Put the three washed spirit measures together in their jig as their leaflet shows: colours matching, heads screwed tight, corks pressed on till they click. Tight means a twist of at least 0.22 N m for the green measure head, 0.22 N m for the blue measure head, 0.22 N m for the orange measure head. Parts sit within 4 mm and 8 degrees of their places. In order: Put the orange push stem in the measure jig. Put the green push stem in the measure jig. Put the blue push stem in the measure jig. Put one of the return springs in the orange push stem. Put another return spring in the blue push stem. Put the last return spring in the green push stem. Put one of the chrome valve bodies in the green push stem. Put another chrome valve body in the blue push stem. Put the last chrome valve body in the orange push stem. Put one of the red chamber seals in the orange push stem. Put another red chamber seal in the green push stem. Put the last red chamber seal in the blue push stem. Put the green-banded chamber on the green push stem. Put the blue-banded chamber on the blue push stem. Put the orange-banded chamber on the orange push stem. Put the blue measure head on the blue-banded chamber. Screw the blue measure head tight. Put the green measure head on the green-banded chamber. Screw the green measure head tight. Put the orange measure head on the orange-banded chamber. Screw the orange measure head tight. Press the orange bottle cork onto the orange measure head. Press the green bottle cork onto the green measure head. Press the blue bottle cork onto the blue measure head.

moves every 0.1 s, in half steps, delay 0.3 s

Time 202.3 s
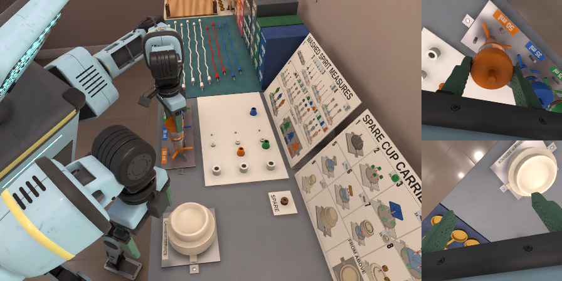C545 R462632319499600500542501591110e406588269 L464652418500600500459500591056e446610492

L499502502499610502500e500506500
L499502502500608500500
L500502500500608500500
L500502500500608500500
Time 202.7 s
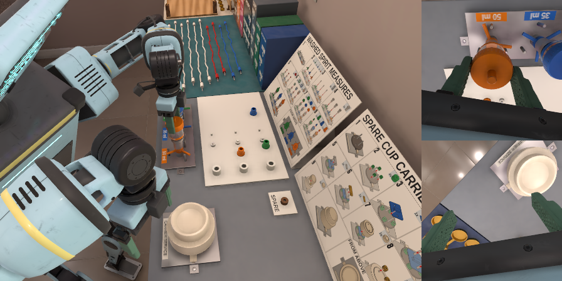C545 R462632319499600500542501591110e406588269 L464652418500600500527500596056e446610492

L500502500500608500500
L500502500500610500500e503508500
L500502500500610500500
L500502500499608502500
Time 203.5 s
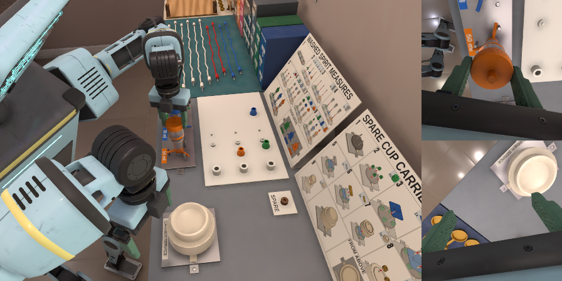C545 R462632319499600500542501591110e406588269 L465653418500600500590499456056e446611492

L499502502500608500500
L500502500500608503500e504504498
L500502500500608503500
L499502502500608500500
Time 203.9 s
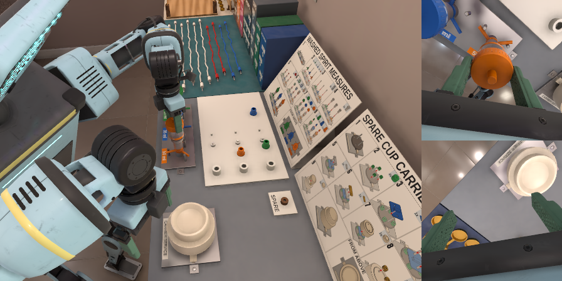C545 R462632319499600500542501591110e406588269 L464653418501600500539499408056e446611492

L499502502500608500500
L500502500499608502500
L500502500500608503500e505504497
L500502500500600500510
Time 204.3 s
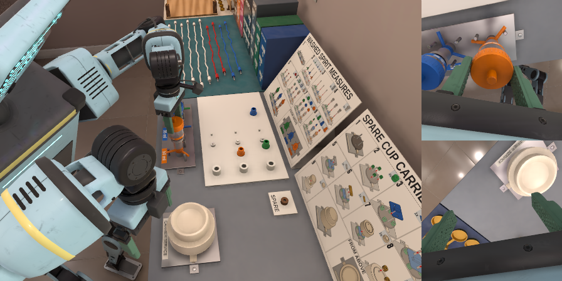C545 R462632319499600500542501591110e406588269 L464653418500600500459500409056e446611492

L499502502500562500500
L500500500499512502500
L498500499499456502500
L500500500500412500500
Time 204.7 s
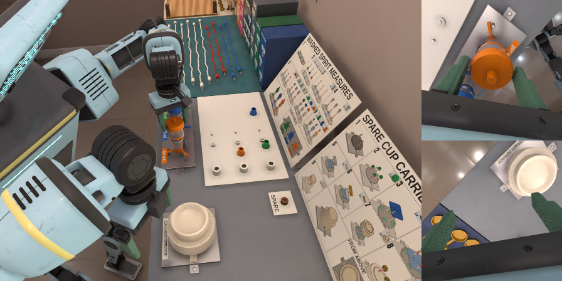C545 R463632319499600500542501591110e406588269 L464653418500600500408500461066e447612492

L500500500501394498500
L500500500501390498500
L500500500500390500500e501502498
L500500500500390500500
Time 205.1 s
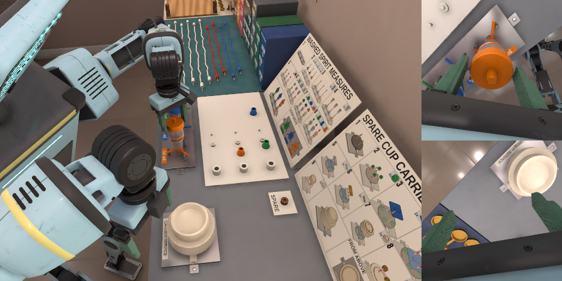C545 R462632319499600500542501591110e406588269 L464653418500600500431500428066e446611492

L500500500500390500500
L500498500500390500500
L500500500500392500500
L500500500500392500500e504504495
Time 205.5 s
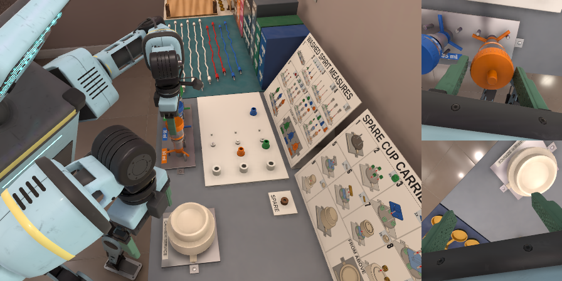C545 R462632319499600500542501591110e406588269 L464653418500600500518499402066e446611492

L500500500502392501500
L500502500502392501500
L500500500501390498500
L500500500501390498500
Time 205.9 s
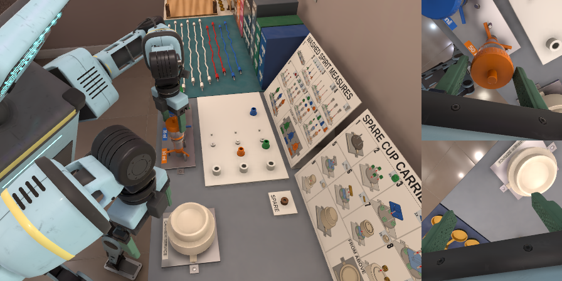C545 R462632319499600500542501591110e406588269 L464653418500600499578500438066e446611492

L500500500500392500500
L500500500500390500500
L500500500500390500500e503502497
L500500500500392500500
